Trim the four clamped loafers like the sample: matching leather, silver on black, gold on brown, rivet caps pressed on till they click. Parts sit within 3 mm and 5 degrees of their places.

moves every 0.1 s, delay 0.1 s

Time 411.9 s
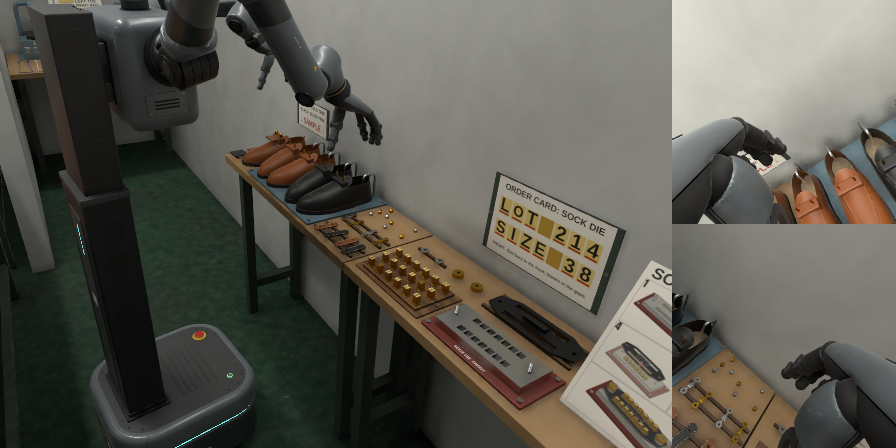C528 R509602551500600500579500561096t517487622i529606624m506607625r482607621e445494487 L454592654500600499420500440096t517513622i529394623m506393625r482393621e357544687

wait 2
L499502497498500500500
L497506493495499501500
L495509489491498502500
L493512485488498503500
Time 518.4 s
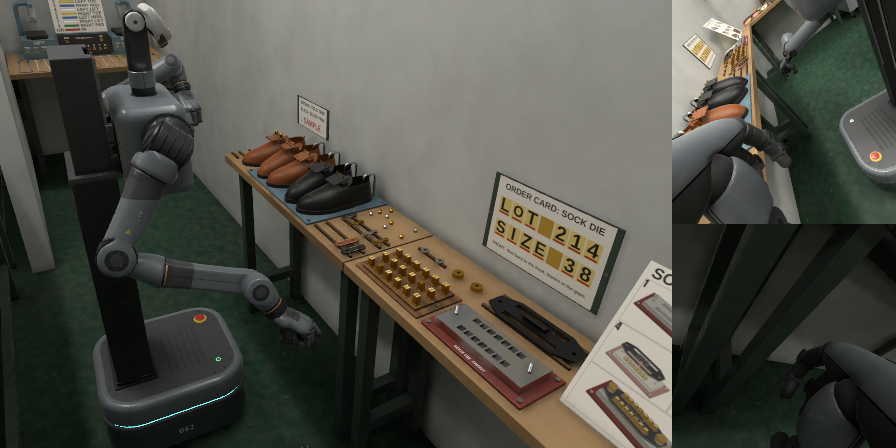C528 R479740520500600500600500492019t517522608i526571609m506544575r487540567e370664511 L365650710501600500437501577045t517496624i527412625m506456575r487460566e290629676

R498512505e502501501
hold
hold
hold
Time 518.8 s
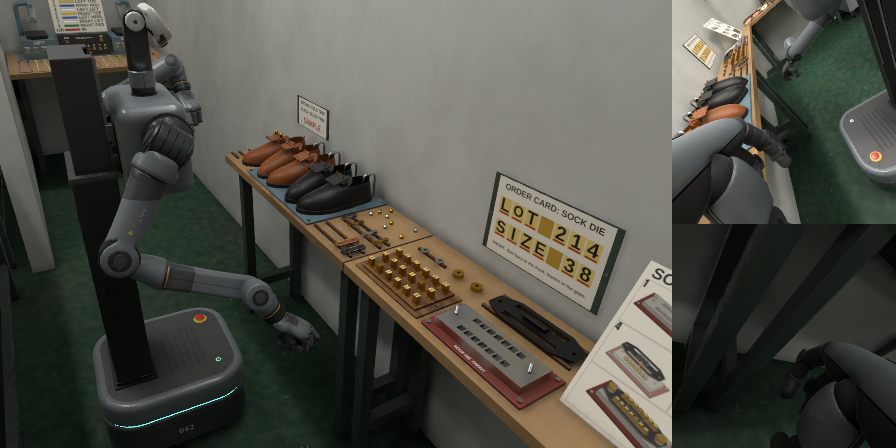C528 R478745522500600500600500492019t517522608i526571609m506544575r487540567e371665512 L365650710501600500437501577045t517496624i527412625m506456575r487460566e290629676

hold
R500500500
R500502500 L500502500
R500505500e500505499 L500505500e500504500
R500508500e500509499 L500508500e500509501
R500511500e500513499 L500511500e500512501
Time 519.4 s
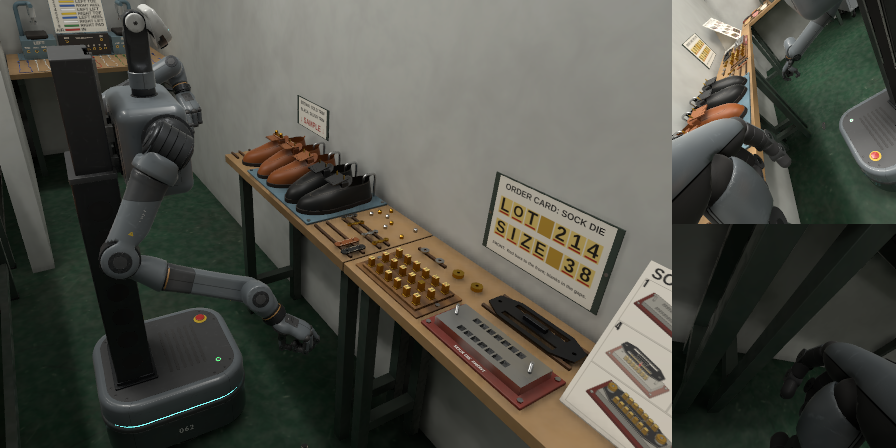C528 R478747522500600500600500492019t517522608i526571609m506544575r487540567e371667512 L365652710501600500437501577045t517496624i527412625m506456575r487460566e290631676

R500514500e500515500 L500514500e500515500
R500518500e500518500 L500518500e500518500
R500521500e500520500 L500520500e500520500
R500523500e501522501 L500523500e500521500
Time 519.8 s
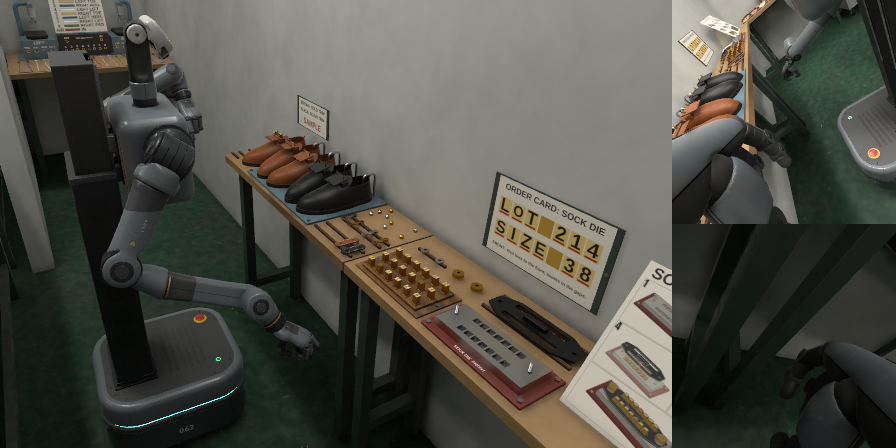C528 R478753522500600500600500492019t517522608i526571609m506544575r487540567e371672512 L365658710501600500437501577045t517496624i527412625m506456575r487460566e290636676

R500525500e501523502 L500526500e500522499
R500525500e501523502 L500526499e500523499
R500522500e501522500 L500522499e500522500
R500521500e500521500 L500521500e500522500
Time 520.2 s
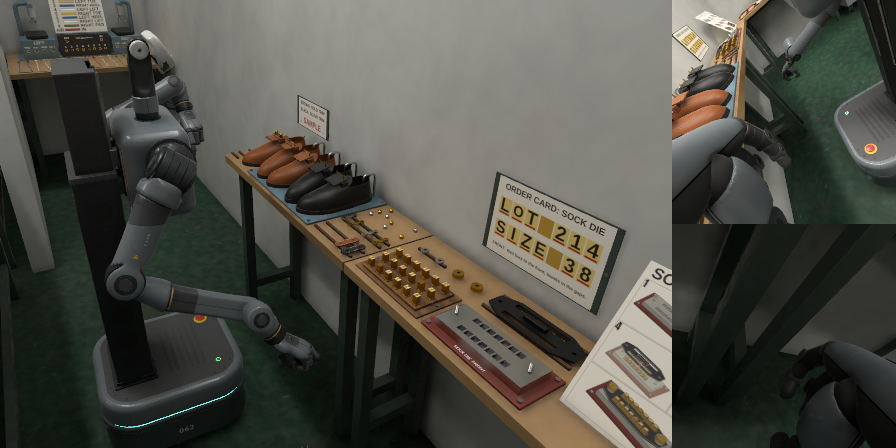C528 R478765522500600500600500492019t517522608i526571609m506544575r487540567e372684513 L365670710501600500437501577045t517496624i527412625m506456575r487460566e290648675

R500521500e500521500 L500521500e500521500
R500521500e500521500 L500521500e500521500
R500521499e500521500 L500520500e500521500
R500520499e500520499 L500519500e500521501
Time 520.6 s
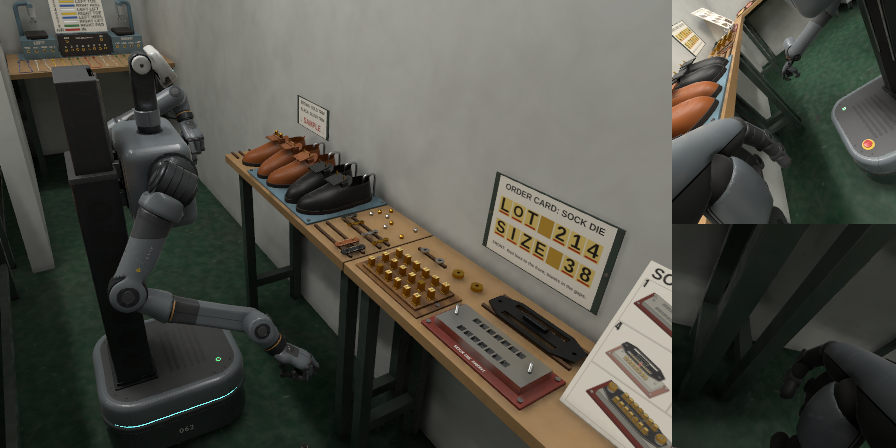C528 R478773522500600500600500492019t517522608i526571609m506544575r487540567e372691513 L365678710501600500437501577045t517496624i527412625m506456575r487460566e290655675

R500521500e500521500 L500520500e500521500
R499522500e500521500 L500522500e500521500
R500521500e500521500 L500521500e500521500
R500520500e500521500 L500520500e500520501
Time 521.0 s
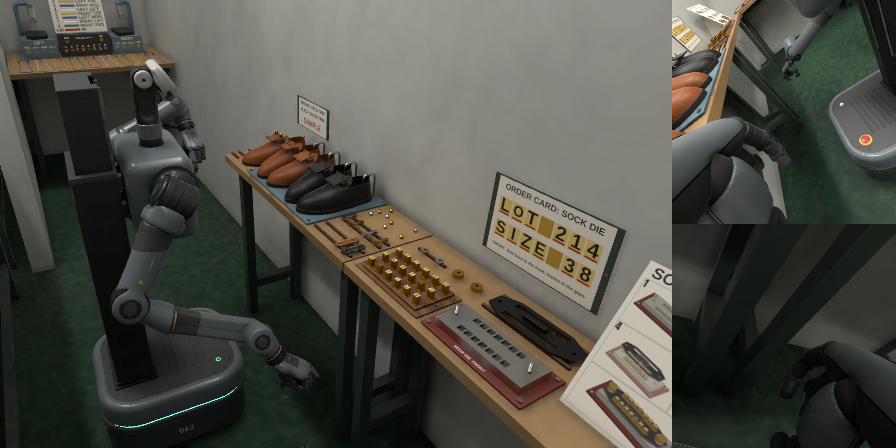C528 R478784522500600500600500492019t517522608i526571609m506544575r487540567e372702513 L365689710501600500437501577045t517496624i527412625m506456575r487460566e290667675

R500521500e500521500 L500521500e500521500
R500521500e500521500 L500521500e500521500
R500520500e500521500 L500520500e500521500
R500521500e500521500 L500521500e500521500
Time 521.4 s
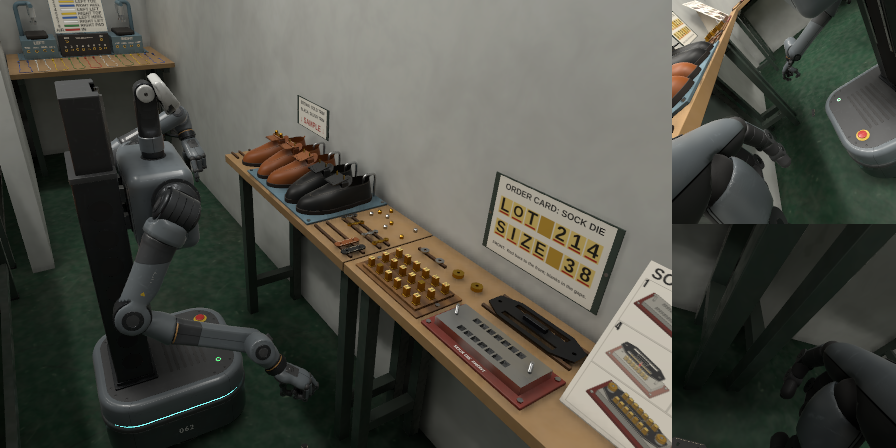C528 R478792522500600500600500492019t517522608i526571609m506544575r487540567e372712513 L365697710501600500437501577045t517496624i527412625m506456575r487460566e290676676

R500521500e500521500 L500521500e500521500
R500520500e500521500 L500520500e500521500
R500521500e500521500 L500521500e500521500
R500522500e500521500 L500521500e500521500
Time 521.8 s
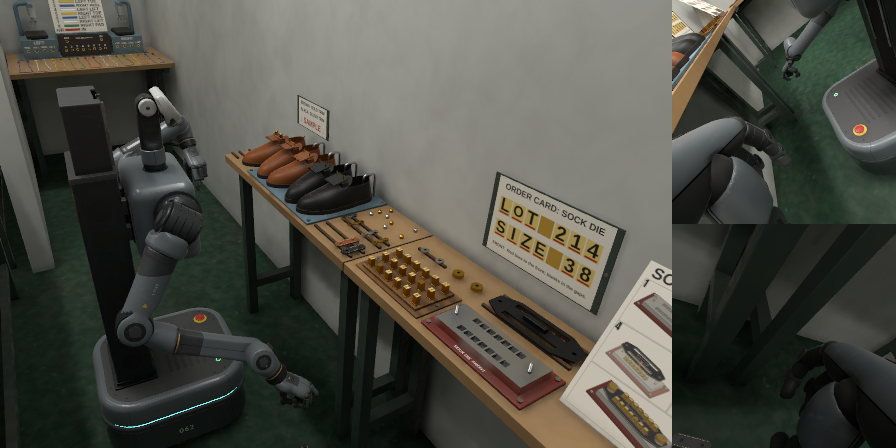C528 R478802522500600500600500492019t517522608i526571609m506544575r487540567e372721513 L365707710501600500437501577045t517496624i527412625m506456575r487460566e290685676

R500520500e500521500 L500520500e500521500
R500520500e500521500 L500521500e500521500
R500521500e500521500 L500521500e500521500
R500521500e501521500 L500521500e500521500
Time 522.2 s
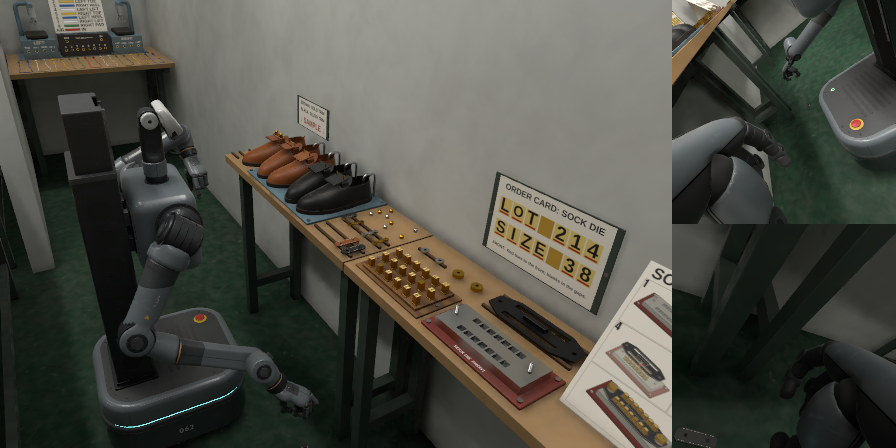C528 R478811522500600500600500492019t517522608i526571609m506544575r487540567e372730513 L365716710501600500437501577045t517496624i527412625m506456575r487460566e290694675

R500521500e500521500 L500521500e500521500
R500522500e500521500 L500521500e500521500
R500521500e500521500 L500521500e500521500
R500520500e500521500 L500520500e500521500
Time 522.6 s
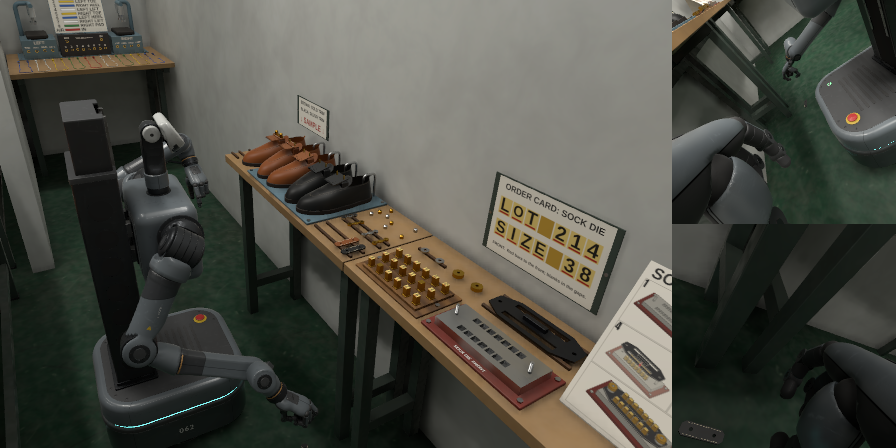C528 R478820522500600500600500492019t517522608i526571609m506544575r487540567e372739513 L365725710501600500437501577045t517496624i527412625m506456575r487460566e290703675

R500520500e500521499 L500520500e500521500
R500520500e500521500 L500520500e500521500
R500520500e500521500 L500520499e500521500
R500521500e500521500 L500521500e500521500
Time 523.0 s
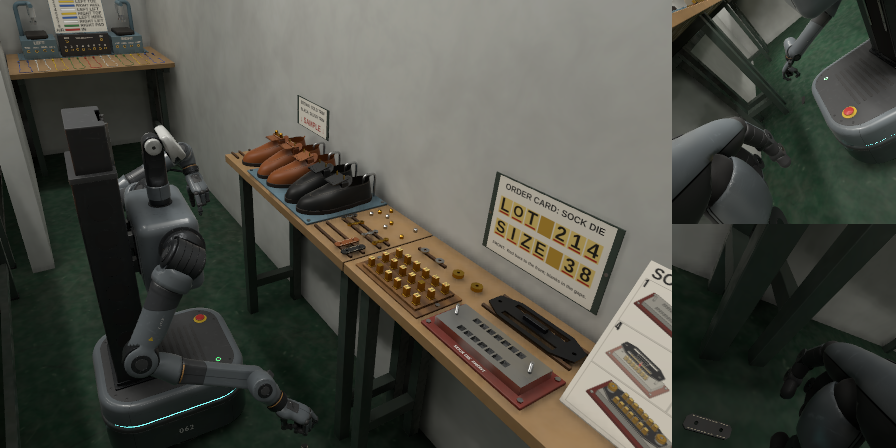C528 R478829522500600500600500492019t517522608i526571609m506544575r487540567e372748513 L365734710501600500437501577045t517496624i527412625m506456575r487460566e290712676

R500521500e500521500 L500521500e500521500
R500521500e500521500 L500521500e500521500
R500521500e500521500 L500521500e500521500
R500519500e500520499 L500519500e500520501
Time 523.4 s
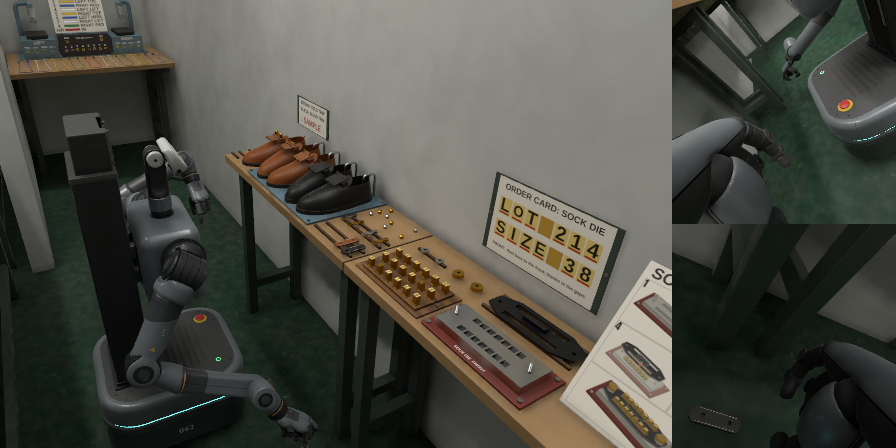C528 R478838522500600500600500492019t517522608i526571609m506544575r487540567e372757513 L365743710501600500437501577045t517496624i527412625m506456575r487460566e290721676

R500516500e499519498 L500516500e500519502
R500513500e499516498 L500513500e501516502
R500510500e499512499 L500510500e500512501
R500506500e500507500 L500506500e500506500
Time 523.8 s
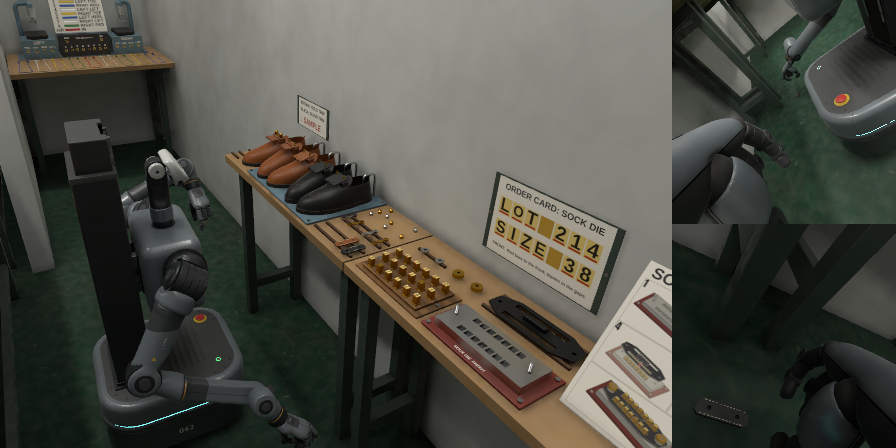C528 R478843522500600500600500492019t517522608i526571609m506544575r487540567e371763512 L365748710501600500437501577045t517496624i527412625m506456575r487460566e290727676

R500503500 L500503500e500503500
hold
hold
R503507504
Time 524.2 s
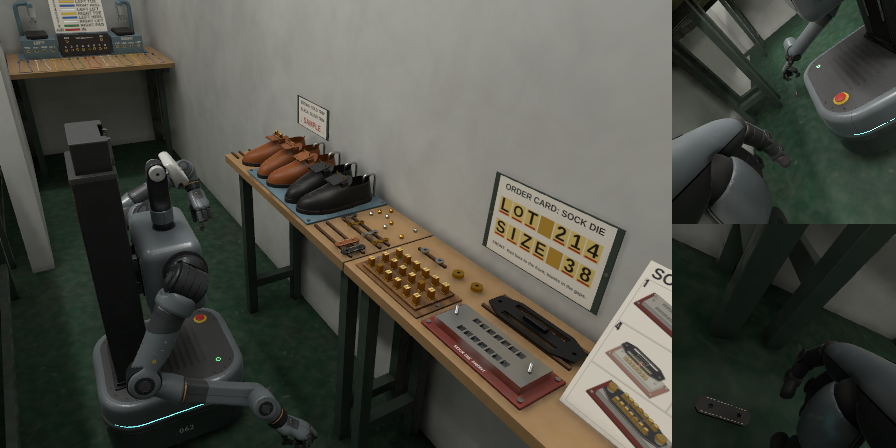C528 R478844522500600500600500492019t517522608i526571609m506544575r487540567e371765512 L365749710501600500437501577045t517496624i527412625m506456575r487460566e290729676

R506514509e511505503
R509521513e516507502
R511525515e519511508
R510527514e520511508
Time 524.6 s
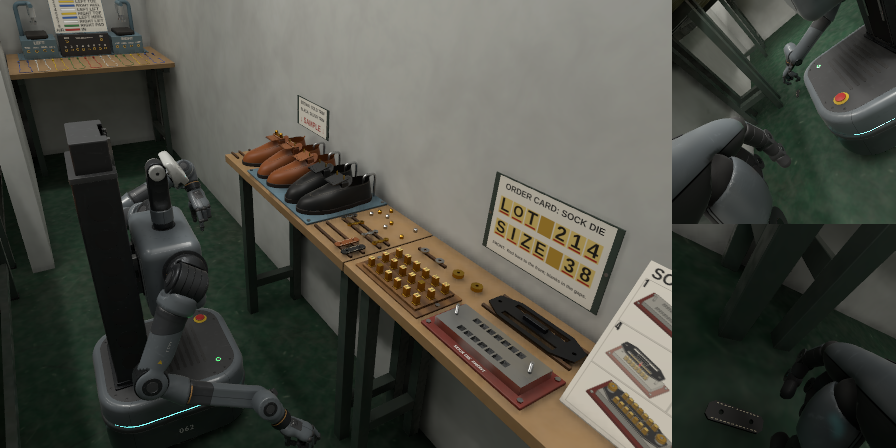C528 R482853527500600500600500492019t517522608i526571609m506544575r487540567e377768514 L365750710501600500437501577045t517496624i527412625m506456575r487460566e290729676

R508527512e518509507
R505523507500500500500
R502517504
R500509501e505501500
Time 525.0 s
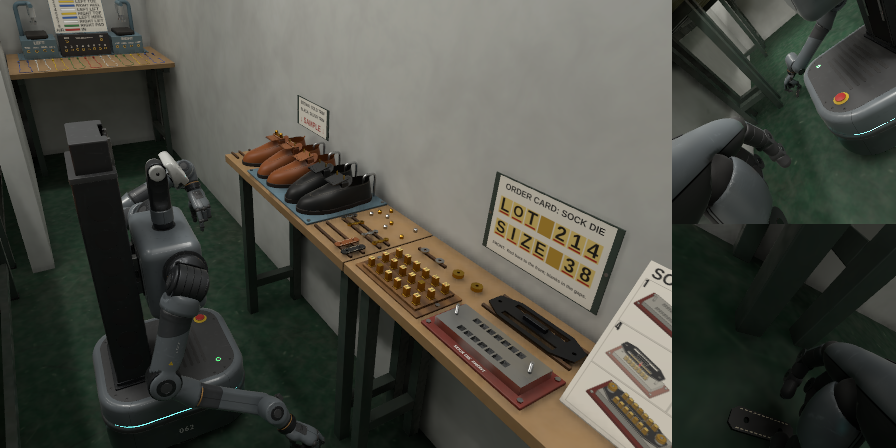C528 R484863531500600500600500492019t517522608i526571609m506544575r487540567e383772518 L365750710501600500437501577045t517496624i527412625m506456575r487460566e290729676

Re503499496
R500500499
hold
hold
R500502500
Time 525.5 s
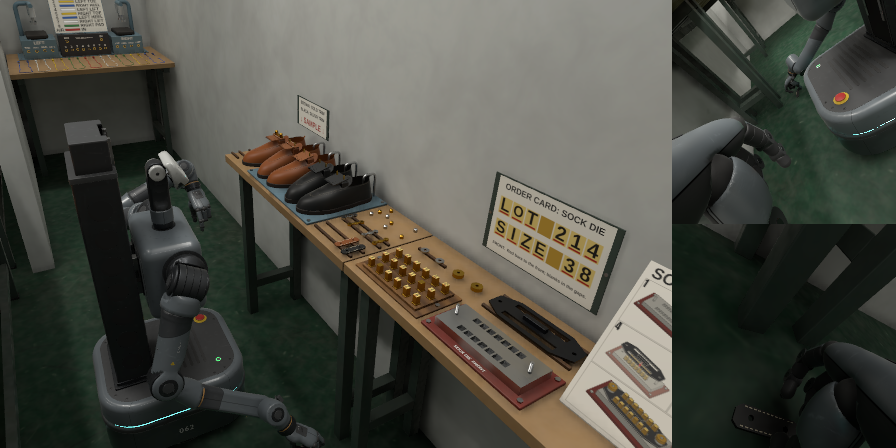C528 R484863531500600500600500492019t517522608i526571609m506544575r487540567e384771517 L365750710501600500437501577045t517496624i527412625m506456575r487460566e290729676

R500504500
R500505500
R500505500
R500505500
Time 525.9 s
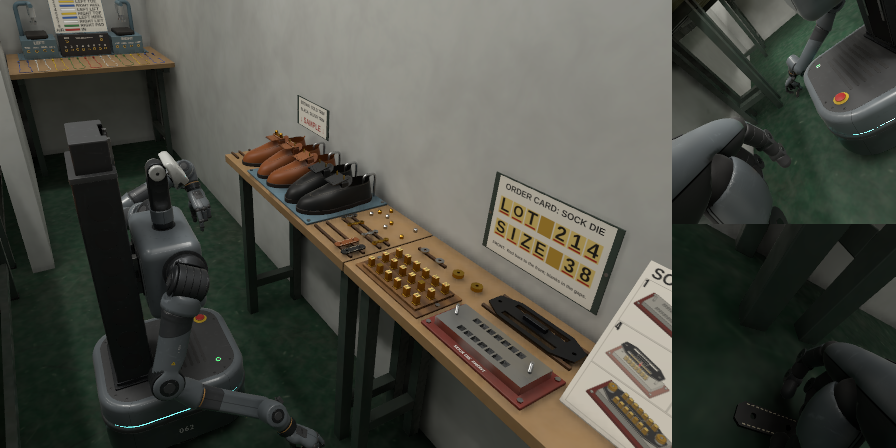C528 R484865531500600500600500492019t517522608i526571609m506544575r487540567e385772518 L365750710501600500437501577045t517496624i527412625m506456575r487460566e290729676

R500505500
R500505500
R500505500
R500504500e504499495
